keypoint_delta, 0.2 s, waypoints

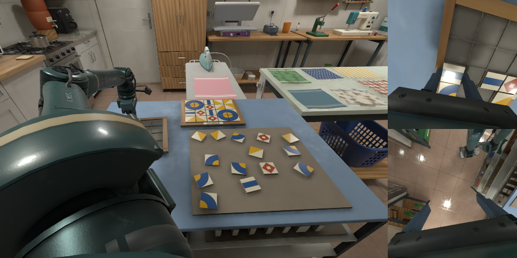R 437 166 -239, 0 100 0, -58 0 82, 110. L -272 464 657, -1 100 -1, 13 -1 -99, 48. Base. Head 55 38. Camera 1407, 0 61 79, 100 0 0

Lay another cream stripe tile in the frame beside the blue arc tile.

R500500500 L500503500499500509501500491 B500500500 E500500
